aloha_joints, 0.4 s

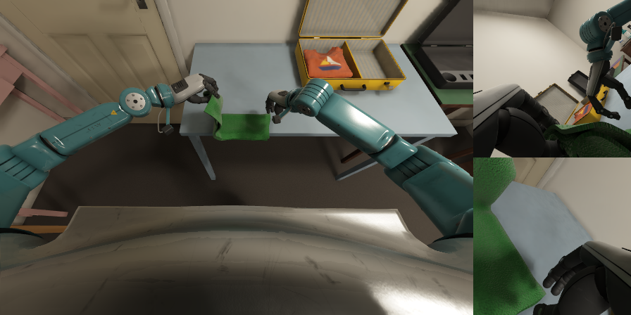R joints 46 35 -55 106 28 -67 38, 525 -132 70, 5 1 -100, 94 33 5, 24, tips 15 28 124, 21 66 125, 4 67 125. L joints 48 49 -60 106 -74 12 127, 519 76 168, 40 -56 -73, -34 65 -68, 2, tips 15 -35 125, 21 -52 126, 3 -52 126. Torso joints 302. Base. Head 1 66. Camera 129 0 554, 41 0 -91, 1 -100 0
[0.830, 0.857, -1.048, 1.847, -1.294, 0.206, 2.221, 0.02, 0.015, -0.035, 0.125, 0.021, -0.052, 0.126, 0.003, -0.052, 0.126, 0.808, 0.619, -0.958, 1.856, 0.484, -1.175, 0.663, 0.25, 0.015, 0.028, 0.124, 0.021, 0.066, 0.125, 0.004, 0.067, 0.125, 0.302, 0.000, 0.000, 0.000, 0.009, 1.153]

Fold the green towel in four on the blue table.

[0.909, 0.750, -1.093, 1.886, -2.099, 0.364, 2.954, 0.00, 0.016, -0.051, 0.119, 0.020, -0.040, 0.121, 0.004, -0.046, 0.123, 0.732, 0.750, -0.900, 1.991, 0.455, -1.136, 0.721, 0.25, 0.015, 0.028, 0.124, 0.021, 0.066, 0.125, 0.004, 0.067, 0.125, 0.302, 0.000, 0.000, 0.000, 0.009, 1.153]
